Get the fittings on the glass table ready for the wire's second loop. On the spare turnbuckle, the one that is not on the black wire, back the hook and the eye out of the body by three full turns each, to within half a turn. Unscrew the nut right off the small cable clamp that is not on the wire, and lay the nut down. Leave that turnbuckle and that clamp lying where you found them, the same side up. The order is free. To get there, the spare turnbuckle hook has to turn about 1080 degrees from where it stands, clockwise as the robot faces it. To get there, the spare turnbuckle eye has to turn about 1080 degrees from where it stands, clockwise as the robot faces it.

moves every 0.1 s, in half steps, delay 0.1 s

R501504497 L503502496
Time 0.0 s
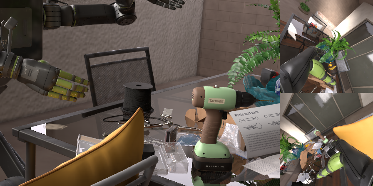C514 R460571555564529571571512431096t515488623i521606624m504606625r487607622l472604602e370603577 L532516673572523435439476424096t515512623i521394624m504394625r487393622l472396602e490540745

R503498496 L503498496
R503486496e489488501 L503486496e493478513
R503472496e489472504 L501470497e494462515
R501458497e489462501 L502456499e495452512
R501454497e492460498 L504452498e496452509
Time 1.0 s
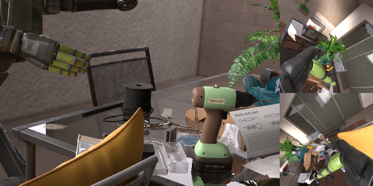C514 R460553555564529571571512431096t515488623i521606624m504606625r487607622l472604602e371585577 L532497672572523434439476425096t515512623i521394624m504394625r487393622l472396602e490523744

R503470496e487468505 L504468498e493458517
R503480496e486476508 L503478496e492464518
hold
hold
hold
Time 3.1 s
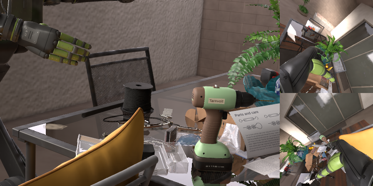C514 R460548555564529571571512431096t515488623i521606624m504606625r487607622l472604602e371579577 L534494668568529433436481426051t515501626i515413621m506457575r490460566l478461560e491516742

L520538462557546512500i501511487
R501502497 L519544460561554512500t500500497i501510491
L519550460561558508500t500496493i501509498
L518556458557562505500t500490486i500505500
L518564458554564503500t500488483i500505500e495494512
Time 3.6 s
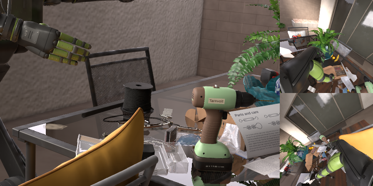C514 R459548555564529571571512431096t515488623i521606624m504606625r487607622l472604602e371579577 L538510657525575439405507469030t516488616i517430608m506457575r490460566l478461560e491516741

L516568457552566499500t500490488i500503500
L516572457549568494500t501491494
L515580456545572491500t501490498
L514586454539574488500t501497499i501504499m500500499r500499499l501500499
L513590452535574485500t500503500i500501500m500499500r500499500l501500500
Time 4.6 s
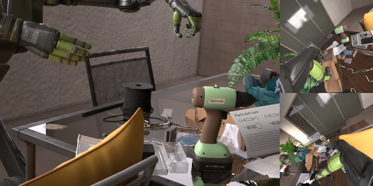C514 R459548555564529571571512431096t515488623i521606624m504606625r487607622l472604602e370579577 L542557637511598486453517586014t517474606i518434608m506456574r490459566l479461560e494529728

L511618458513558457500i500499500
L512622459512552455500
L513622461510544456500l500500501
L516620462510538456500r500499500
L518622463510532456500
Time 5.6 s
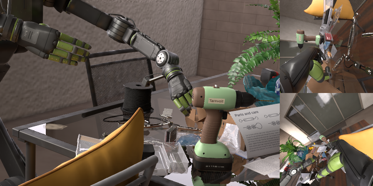C514 R459548554564529571571512431096t515488623i521606624m504606625r487607622l472604602e370579577 L550613620558580482519508598014t517473606i518433608m506457574r490459566l479461560e487556706

L513516495
hold
hold
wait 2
L511506496
L513508495
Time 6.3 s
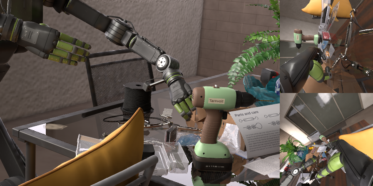C514 R459548554564529571571512431096t515488623i521606624m504606625r487607622l472604602e370579577 L551615619559579483519507598014t517473606i518433608m506457574r490459566l479461560e486557704

hold
L511508496
hold
hold
L512516498
L513526500
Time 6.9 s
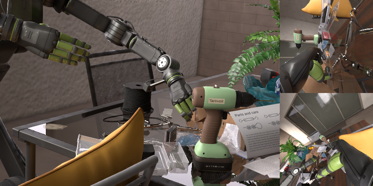C514 R459548554564529571571512431096t515488623i521606624m504606625r487607622l472604602e370579577 L551615619559579483519508598014t517473606i518433608m506457574r490459566l479461560e486557703

L515532499
L515530499
L514528497
L511526496
L511522496
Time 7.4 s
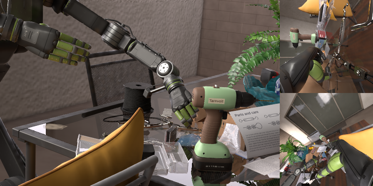C514 R459548554564529571571512431096t515488623i521606624m504606625r487607622l472604602e370579577 L551621620559579483519508598014t517473606i518433608m506457574r490459566l479461560e483561700

L513520495
L513518495
L512518498
L512516498
hold
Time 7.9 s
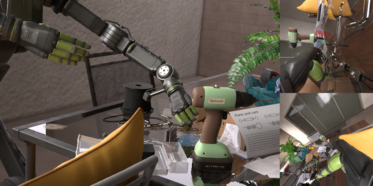C514 R459547554564529571571512431096t515488623i521606624m504606625r487607622l472604602e370579577 L551623620559579483519507598013t516473606i518433608m506457574r490459566l479461560e482562698

hold
Lt501496501i500505500
hold
L511512496i500505500
L511512496i501505500m500499500
Lt502498500i501505500
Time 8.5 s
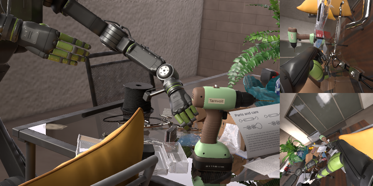C514 R459548554564529571571512431096t515488623i521606624m504606625r487607622l472604602e370579577 L552623620559579483519507598007t516469606i518437608m506457574r490459566l479461560e482562698

Lt502502500i501505500
Lt501503500i500505500
Lt501501500i500500499
Lt501497500i500502499m500500499r500500499l500500499
L512512498t501495499i500502498m500500497r500500497l500500497
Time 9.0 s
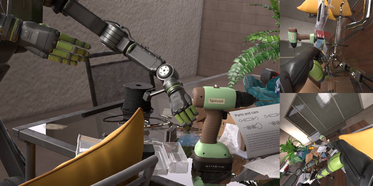C514 R459548554564529571571512431096t515488623i521606624m504606625r487607622l472604602e370579577 L552623619559579483519507598006t517470606i518442608m506456574r490459566l479461560e482562698

Ll501500497
Li501504498m500500497r500500497
Li501505498m500500497r500500497l501500498
Lm500500497l500500498
Lm500500497r499500497l500500498
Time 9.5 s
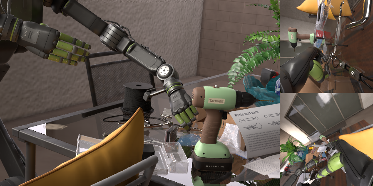C514 R459548554564529571571512431096t515488623i521606624m504606625r487607622l472604602e370579577 L552623620559579483519507598003t517467606i518441608m506456569r491460561l479461556e482562698

Lm500500497r499500497l500500498
L511510496
L511506496m500500497r500499498l500499498
L511500496e516486534
L511494496i500504498l500499499
L512490498t500500499i500503499m500500501r500499500
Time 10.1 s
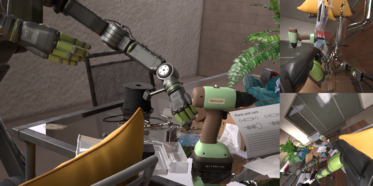C514 R459548554564529571571512431096t515488623i521606624m504606625r487607622l472604602e370579577 L552622620559579483519507598003t518467606i518442608m506456564r490459558l478459553e484560700

L511488496m500500502r500499501l500500501
L512486498m500500503r500500502
L511484496l501500502
L511482496
L511480496
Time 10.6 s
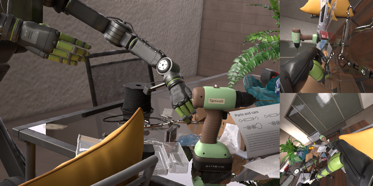C514 R459548554564529571571512431096t515488623i521606624m504606625r487607622l472604602e370579577 L552616620559579483519508598004t518468606i518442608m506456567r490459560l479459554e486557703

L511482496
L511486496
L511496499
L510504497
Lt500498500i500502499m500500501
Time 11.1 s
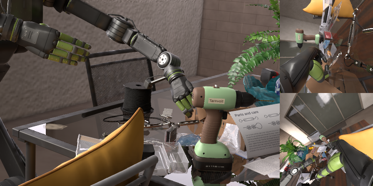C514 R459548554564529571571512431096t515488623i521606624m504606625r487607622l472604602e370579577 L552612620559579483519508598002t518467605i519444607m506456567r490459560l479459555e487555705

hold
Lt500496501i500504501m500500507r500501506l500502505
Lt500496501
Lt500496501i500504501l500501504
Lt500497500
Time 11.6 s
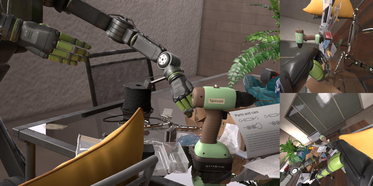C514 R459548554564529571571512431096t515488623i521606624m504606625r487607622l472604602e370579577 L552612620559579483519508598000t518462607i519448608m507456574r490460566l479461559e487555705

L510508497501498502500t499510500i498486500
L511510499499496503500i498485499
L511512499498494505500t500510500
L512518500499490510500
L512522500499486514500
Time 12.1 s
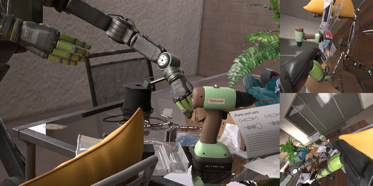C514 R459548554564529571571512431096t515488623i521606624m504606625r487607622l472604602e370579577 L551614620556582485513509599013t517473607i517434608m506456574r490460566l479461560e487555705

L513524502499484514500i500499500
L513524502499484514500
L513522502499484514500
L512520500498488513500
L513516500499492510500
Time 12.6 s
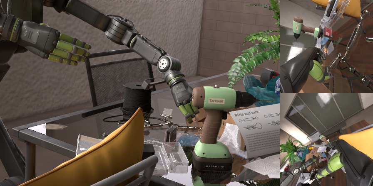C514 R459548554564529571571512431096t515488623i521606624m504606625r487607622l472604602e370579577 L551618622546588491498512599014t518473607i517433608m506456574r490460566l479461560e486556702

L512514498501494506500
hold
hold
L510512497502500499500t500499500
L510516497506500499500t500497499i500502499m500500499r500500499l500500499
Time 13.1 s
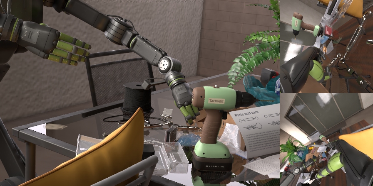C514 R459548554564529571571512431096t515488623i521606624m504606625r487607622l472604602e370579577 L551619622544589493495511599014t518473607i517433608m506456574r490460566l479461560e486556701

L509520495509500500500t500499500i499500500m499500500r499500500l501500500
L511518494507500501500t500498499i500502499m500500499r500500499l500500499
L512518493507500501500t500497499i500503499m500500497r500500497l500500498
L513516495507500501500l500500497
L513514495m500500497r500500497
